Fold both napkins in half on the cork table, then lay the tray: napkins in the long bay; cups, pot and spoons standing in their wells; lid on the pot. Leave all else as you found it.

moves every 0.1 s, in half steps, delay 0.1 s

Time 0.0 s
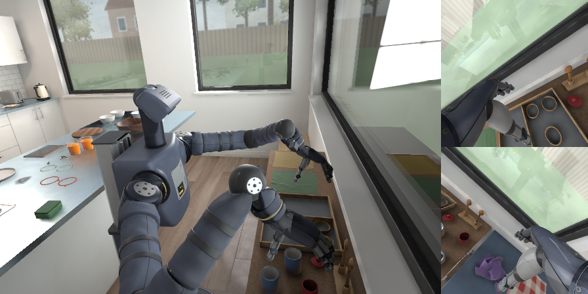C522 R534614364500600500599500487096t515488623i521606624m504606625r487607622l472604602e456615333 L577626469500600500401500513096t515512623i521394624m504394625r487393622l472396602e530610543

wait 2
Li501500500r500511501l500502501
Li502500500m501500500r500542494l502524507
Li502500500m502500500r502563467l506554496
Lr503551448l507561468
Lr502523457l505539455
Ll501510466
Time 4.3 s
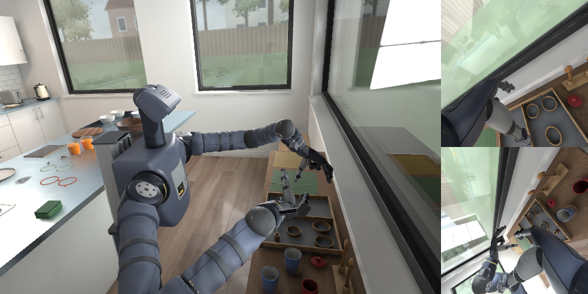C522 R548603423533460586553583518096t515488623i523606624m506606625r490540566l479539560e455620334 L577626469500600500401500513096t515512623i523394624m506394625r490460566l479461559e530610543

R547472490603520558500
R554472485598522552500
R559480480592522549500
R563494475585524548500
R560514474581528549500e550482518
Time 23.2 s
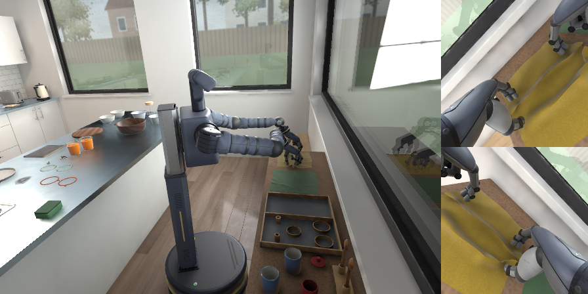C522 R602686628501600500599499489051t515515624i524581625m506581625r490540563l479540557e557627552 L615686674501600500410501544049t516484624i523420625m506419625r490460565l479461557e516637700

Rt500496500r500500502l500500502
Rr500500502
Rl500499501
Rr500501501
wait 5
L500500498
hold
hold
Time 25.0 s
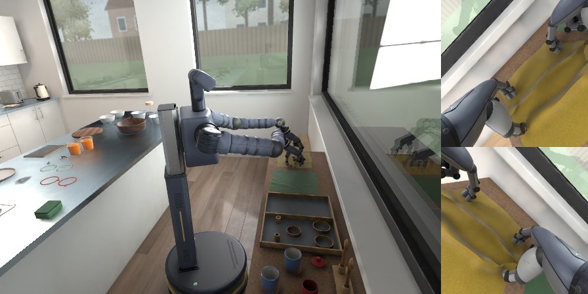C522 R604688627501600500599499489062t515508624i524585626m506585625r490541566l479539559e557628553 L616688673501600500410501544062t515492624i524415625m506415625r490460566l479461559e517638698

hold
R500508500
Rt500505500i500496500m500496500 Lt501495500i500504500m500504500
Rt500512500i500488500m500488500 Lt501487500i500512500m500512500
hold
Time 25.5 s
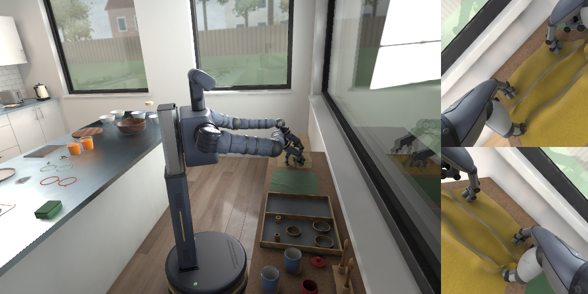C522 R604689627501600500599499489060t515509624i524583626m506586625r490541566l479539559e557628553 L616689673501600500410501544060t514492624i524416625m506417625r490460566l479461559e517638698

Rt500502500i500488500m500488500 Lt501488500i500512500m500512500
Rt501497500i500494500m500493500 Lt501496500i500502500m500501500
Rt501497500i500495500m500495500 Lt501486498i499505499m500504499r500500498l500500499
R502508498m500495500 L502508500t502477496i499510498m500507498r500500497l501500497
Rt501510500i499495499m500496499 Lt502474495i499511498m500510497
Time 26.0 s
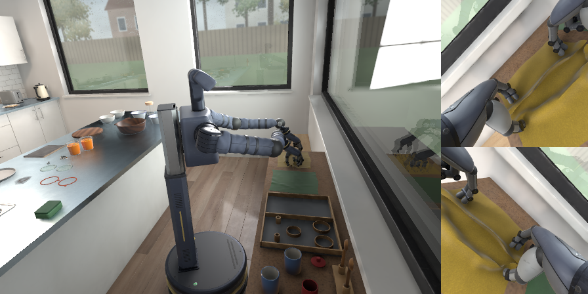C522 R604688628501600500599499489046t514511624i524570626m506573626r490541566l479539559e557628553 L616689673501600500410501544039t514482624i524426625m506429624r490460565l478461559e517638698

Rt502520498i498491498m500492498r500500497l501500497 Lt502481496i499512498m500510498r500500497l501499497
Rt502528495i498488496m499489496 L496506503500500500500t501489497i499512498m500508498r500500497
R502508498t502527495i499490497m500491497r500500497 Li499510498m500506499l500500498
R504508499499502496500t502519495i499491498m500492498r500500497l501500498 L501504504500500498500t500501501i500505500m500503501r500500497l500500498
R502504500499500492500t501508498m500494499l501500498 L500504502497500494500t499506503i500501501m500500502l500500498
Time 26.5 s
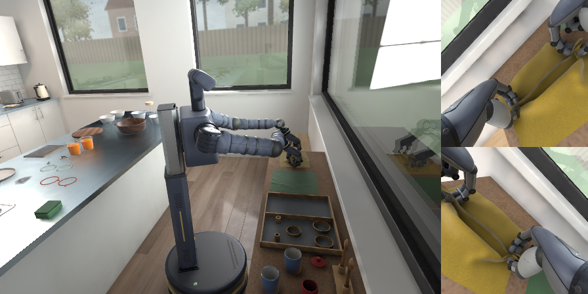C522 R604689627501600500599499489009t516535621i522557622m506561622r490540562l479539556e557628553 L616689673501600499410502544000t517457619i523440623m506443621r490460561l479460555e517638698

R498502500t500500501i500497501m500497501r500500497l500500498 Lt499507503m500499502r500499497l500499498
Rt499495502r500500497l500500498 Lt499506502
Rt499494503i501499502m500500502l500500498 Lt499505502m500500501r500498499
Ri501499501m500499501r499501498l500501498 L500504502t499506502i501500501m500500501r499499501l500500501
Rt499495502m500499501l500501499 Lt499506502i501499501r499500503l500500502
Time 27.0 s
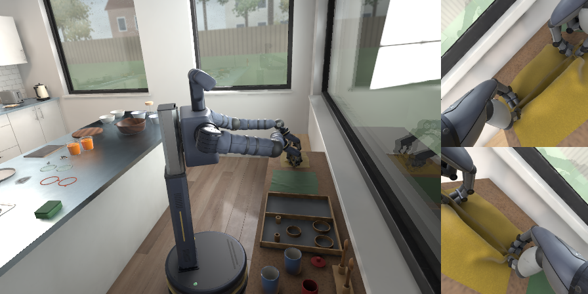C522 R604689627504600499599496489004t516536622i523553624m506557624r491540558l479539553e557628553 L616689673504600498410504544005t516462622i523441624m506442624r490458558l479459552e515639699

Ri501500501m500499501r499501501l500501501 Lr500501503l500501503
Rt499494502r500501502l500500502 Lr500501503l501501503
Rt499495502i500499501r500500503l500500503 Lr500500503l501501503
R496502501500500500500t499501500i500497499m500497499 L498502502500500500500t499500500i500502499m500502499r500500501l501500501
R496498501500500498500t500505499i499495499m500495498r500500499l500500499 L498498502500500498500t500496499i499504499m500504498r500499498l500499498
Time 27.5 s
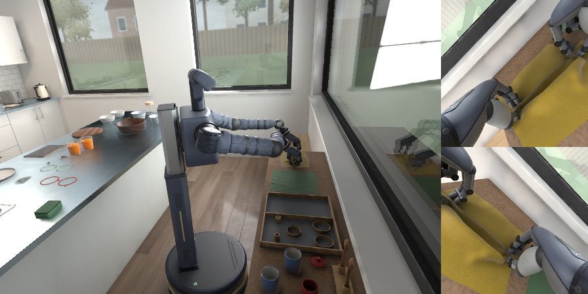C522 R604689627504600499599496489004t516535623i523552625m506556625r490541560l478540555e557628553 L616689673504600498410504544006t516463622i524441625m506442625r490459562l479460557e516639699

R498496500499500494500t500506498m500495498r500501497l501501498 L498494502497500494500t500495499i499504499
R498494500499500492500m500496499e498508498 L498492502497500492500m500503499r500500497
R498496500501500492500t500506498i499495498m500496499r500501498l500501498e498512498 L498494500497500492500i500502500r500499497l500499498
R498498498501500492500r500501498e497514496 L500498498497500492500t500498500m500502500
R500498498499500492500t500507499l500501498e498510498 L500500498497500492500i500502500r500499497l500499498
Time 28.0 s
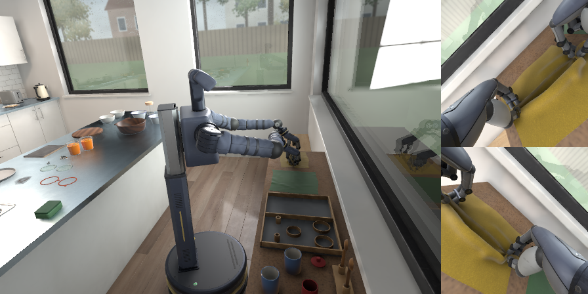C522 R604688627510599499599490489001t516535623i523550625m506552624r490542558l478541552e557629552 L616688673509599496411510544000t516460622i523445624m506446623r490458558l478459553e513640701

R500498500499500494500 L500498500497500494500t500497499i500503499m500503500r500499498l500500498
Rr500501499 Lt500496499
Rt500508498i499494499m499496499 Ll500500499
R500494500 L500496498m500503499
R500488500m499495499 L498488500i499503500
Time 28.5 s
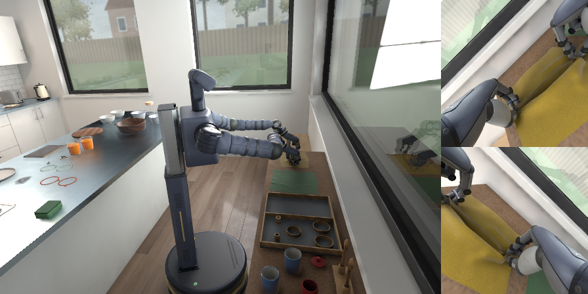C522 R604687627514599499598486489000t516536624i524550626m506552624r490543556l478542551e557630552 L616687673512599494411514544000t516459622i523446624m506447624r490457556l478458551e511641702

R498478500t500510497i498493497m500495498 L498478502
R498472500 L500472500t500495499m499503499e502480510
R500474500m500495498 L500472498i499504499m499504499e501484508
R502482500t501512497 L500480500t500494498e499492504
R500490500m499494498 L500490500t500494498
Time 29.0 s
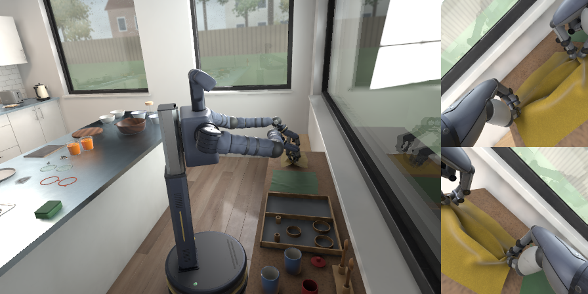C522 R604682627514599499598486489000t515534624i523546624m506551625r490543556l478542551e557628551 L616681673512599494411514544000t516460623i523446625m506448624r490457556l478458551e511638703

Lt500493498i500505498m500504498
Rt501513496i499495498
Rt501514496m500494497
hold
hold
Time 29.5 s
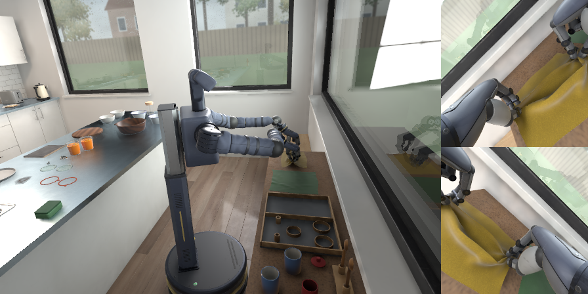C522 R604681628514599499598486489000t514533625i524545624m506550625r490543556l478542551e558627551 L616681673512599494411514544000t517460623i524447625m506449624r490457556l478458551e512637703

hold
R500500498
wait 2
R500500500
R500498500 L500498500
R504476499 L504476499
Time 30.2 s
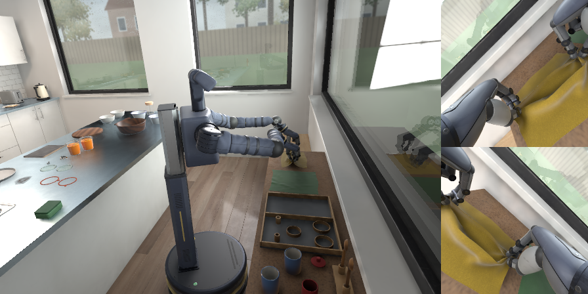C522 R604681627514599499598486489000t515533625i524545624m506550625r490543556l478542551e558627551 L616681673512599494411514544000t517460623i524447625m506449624r490457556l478458551e512638703

R508448497 L510448498
R509424494 L514422498
R509410492e512448490 L515410495
R511404494 L518404497
R511408494 L516410499
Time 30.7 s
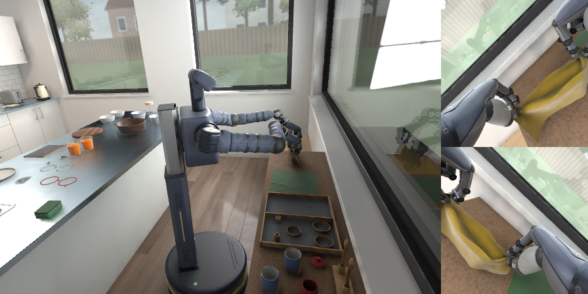C522 R606666626514599499598486489000t515533625i524545624m506550625r490543556l478542551e560620550 L619666673512599494411514544000t517460623i524447625m506449624r490457556l478458551e515632703

R498468498 L504466501
R484538503 L487538506
R471574509 L471574511
R462568513 L462568515
R452558514e491528510 L454558514e450520529
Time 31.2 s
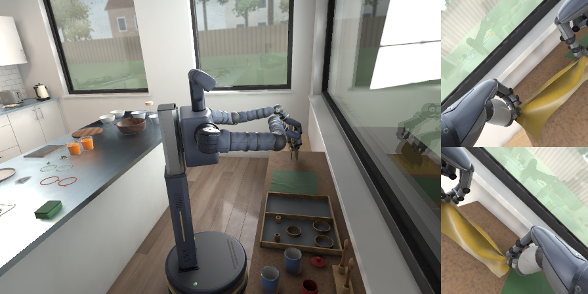C522 R604663627513599499598487489000t515533625i524545624m506549625r490543556l478542551e560619550 L617663673512599494411513544000t517460623i524446625m506449624r490457556l478458551e514631704

R449554513 L449552513e448514529
R453548510 L452548514
R457544511 L458544513
R459540511 L460538513
R457536511 L457536511
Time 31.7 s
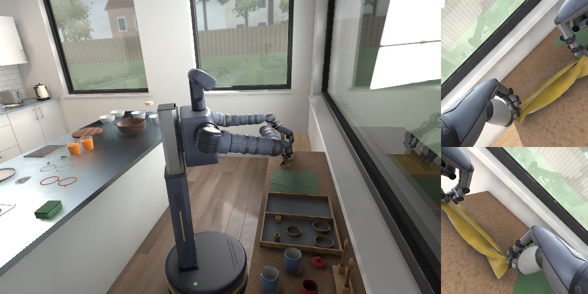C522 R591677630514599499598486489000t515533625i524545624m506549625r490543556l478542551e557627553 L605677677512599494411514544000t517459623i524446625m506449624r490457556l478458551e502636711

R457534511 L457534511
R461530511 L462530513
R475520506 L475520508
R490508502
hold
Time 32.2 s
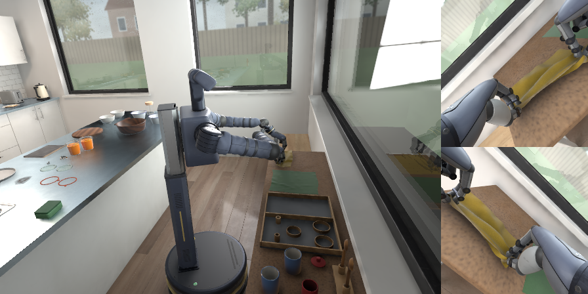C522 R581685633514599499598486489000t515533625i524545624m506549625r490543556l478542551e554633556 L595685680513599494411514544000t517459623i524446625m506449624r490457556l478458551e492637715

hold
L500500500
hold
hold
L500500502
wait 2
L500500500
Rt501511497i499501500m500499498r500499501l501499501 Lt499497498i499501499m500500499r500501501l501500501
Rt501501499i501511502m500509500r500498503l501497503 Lt499507500i500493500m501491500r500501502l501501504
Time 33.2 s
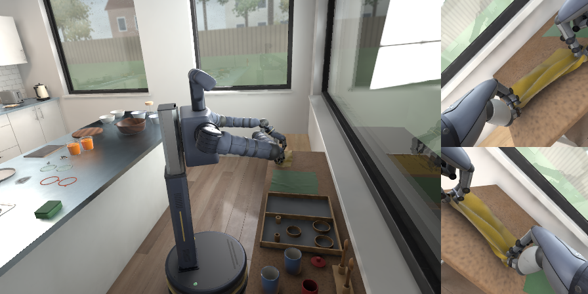C522 R581686633514599499598486489000t515533625i524545624m506550625r490543556l478542551e554633556 L595686680512599494411514544000t517459623i524446625m506448624r490457556l478458551e492637715

Rt501493500i502520502m500516500r500496507l501498507 Lt498515501i500486500m501484501r500503506l501502507
Rt501490499i502522501m500518500r500498508l500499504 Lt499516502i500486501m500484502r500502508l500501504
Rt500491500i500516499l500499503 Lm500490501
R500500500i499509499r500501503l500500502 Lr500500504l500500502
Ri499503500r500500502 Ll500500502
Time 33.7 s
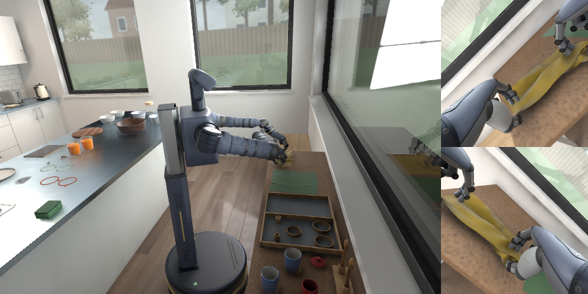C522 R581686633514599499598486489028t515525624i525568626m507569625r490540565l479539557e554633556 L595686680512599494411514544028t515475624i524431625m506431625r490460565l478460556e492637715

Rl500500502
Rm500499500 Ll500500501
hold
hold
Ll501501501
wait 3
R479490506e501492508 L478490504
R461476511t500496500i500504500m500505500 L461476509t500504500i500496500m500496500
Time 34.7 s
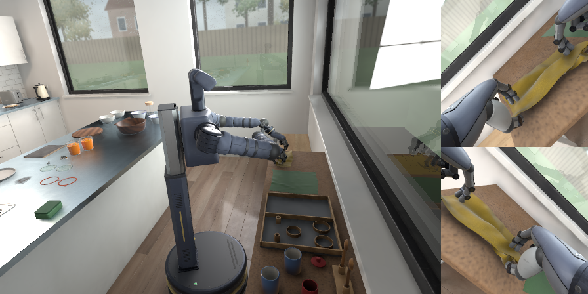C522 R581686633514599499598486489030t515524624i524569626m507569625r490540566l479539559e554633556 L595686680512599494411514544030t515476624i524431626m506431625r490460566l479461560e492637715

R463450506t500487500i500513499m500513500 L463450506t500512500i500487500m500488500
R477432494t500479500i500520499m500521500 L476432492t500520500i500480500m500480500
R496450454500500502500t500482500i500518500m500518500 L496448454500500502500t500518500i500482500m500482500
R510480417501500504500e523488421 L508478417503500504500
R517498398499500506500e521494399 L515498396503500506500
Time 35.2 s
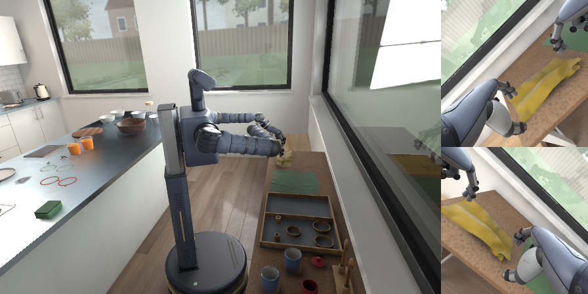C522 R574674631514599499598486489068t515506624i524588625m507588625r490540566l479539559e557629554 L588674678512599494411514544066t515494625i524412626m506412626r490460566l479461560e487632719

R517504396499500506500e513498398 L516502392503500506500
R513506396501500506500e506500391 L512506392503500506500
R513506396501500506500e498498391 L513506394503500504500e564520457
R514508394499500506500e489496390 L512506392501500504500
R516508394499500506500e482494392 L514506392501500506500
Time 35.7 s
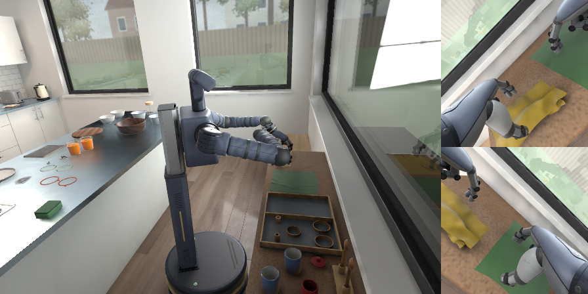C522 R578674603509600500599491489075t515502624i524592625m507592625r490540566l479539559e559628525 L592675649507600497410508544075t515498624i524408626m506408625r490460566l479461560e503638709

R515506396499500506500e475490391 L514506392503500506500
R515506396501500506500e467484392 L514506392503500504500
R515506396501500506500 L513506394503500504500
R515506398499500506500 L513506396503500504500
R513506407499500506500 L512504405503500504500
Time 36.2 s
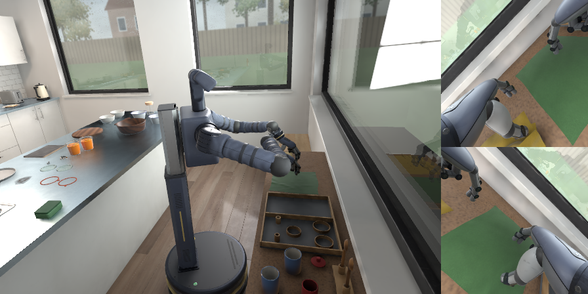C522 R582676574503600500599497489075t515502624i524592625m507592625r490540566l479539559e551625496 L595677620502600499410503544075t515498624i524408626m506408625r490460566l479461560e520643691

R511504421501500504500 L509504419
R506502454 L504502455500500502500
hold
L500500502
hold
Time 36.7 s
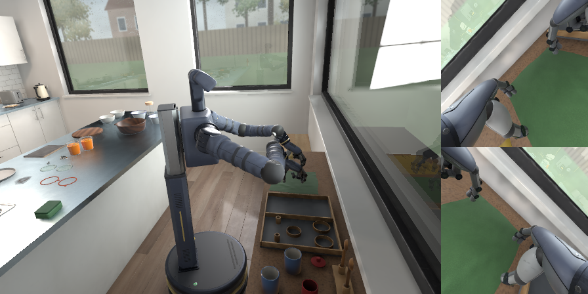C522 R584677558500600500599500490075t515502624i524592625m507592625r490540566l479539559e542623481 L597677603500600500410500544075t515498624i524408626m506408625r490460566l479461560e528644678

R500502500 L500502500
R500512498 L500510498
R500522498e500502502 L500522500500500498500
R500532500 L500534502
R500538502 L500540502
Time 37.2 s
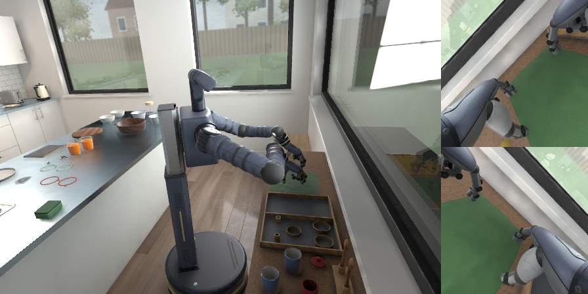C522 R584680558500600500599500489075t515502624i524592625m507592625r490540566l479539559e542623481 L597680603500600500410500544075t515498624i524408626m506408625r490460566l479461560e528645678

R498538500 L498536500
R500530500 L498528498
R500522500 L500522500
R498516500 L500516500
L500510500
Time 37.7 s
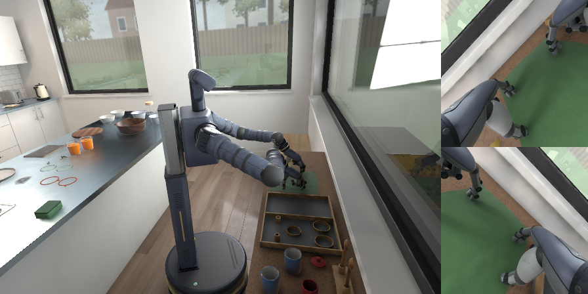C522 R584689558500600500599500490075t515502624i524592625m507592625r490540566l479539559e542627482 L597688603501600500410501544075t515498624i524408626m506408625r490460566l479461560e525649677

hold
Rm500499501
Rt500505500i500496500m500495501 Lt500496500i500503500m500504500
Rt500513500i500488500m500488501 Lt500488500i500511500m500512500
R500508500m500488500
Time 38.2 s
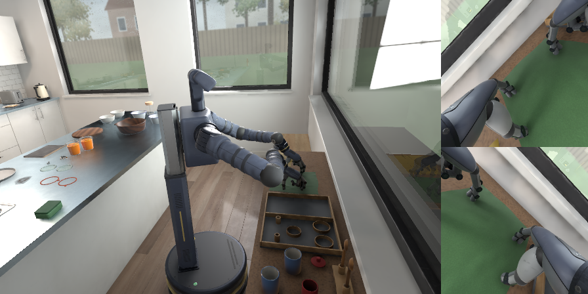C522 R584689558501600500599499489073t515503624i524590625m507592625r490540566l479539559e542627482 L597689603501600500410501544074t515498624i524410626m506409625r490460566l479461560e525649677

Rt500504500i499500500m500497500 Lt500487500i500509500m500512500
Rt501514500i499497500m499493499r500501498l500500499 Lt501490500i500502500m500503500r500500499l500500499
Rt502523497i499492499m499489498r500500497l501500497 Lt501481499i499506499m500506499r500500497l500500497
R502506498t502526497i499488499m499487498 L500506502t502473497i499511499m499510498
R504496497t502525496i499488499m500490499r500500497l501501497 L502496502m499511498r500500497l501500497
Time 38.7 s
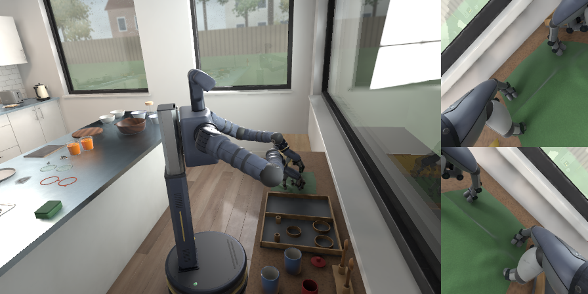C522 R584689558500600500599500490038t515524623i523577625m506578624r490540564l479539557e542627482 L597688603501600500410501544045t515484624i523424625m506423624r490460564l479461557e525649677

R502484498t501515497i500490499m500492499l500500498 L504484499t502480496i500508499m500508498
R500482498t500501500i500498500m500498500r500500499l501500500 L500482500t500498500i500500499m501500500l501500500
R498490500t499483504i501509501m500507502r500500502l500500502 L498490500t499515503i501491501m500491502r500500502l500500502
Rt499473504i501516501m501514502r499501503l500500503 Lt499525503i501485501m500486502
Rt499477502r499500503l500500503 Lt499521502i501487501
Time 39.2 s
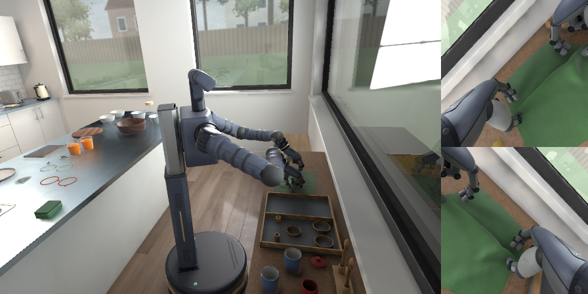C522 R584686558500600500599500489034t515527623i523575625m506576625r491540563l479539557e542626482 L597686603501600500410501544036t516475624i523424625m506423625r491460563l479461557e526649678

Ri500507500m500506500l500500502 Li500493500m500494500r500500502l500500502
Lt500505500
Rr500500501
hold
hold
hold
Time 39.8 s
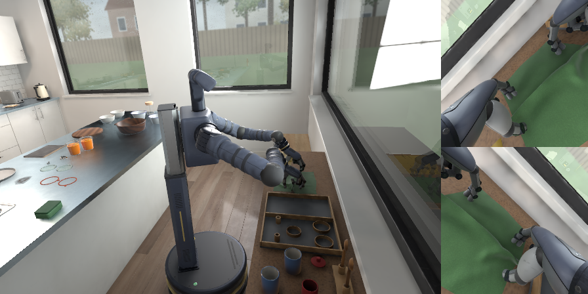C522 R584686558500600500599500489061t515509624i524585625m506585625r490540566l479539559e542626482 L597686603501600500410501544062t515492625i524415625m506415625r491460566l479461559e526648677

hold
R508504497 L506504499
R515510495500500498500 L511510496
R511514496 L508514497
R504516499 L502516500
R500510500 L500512502
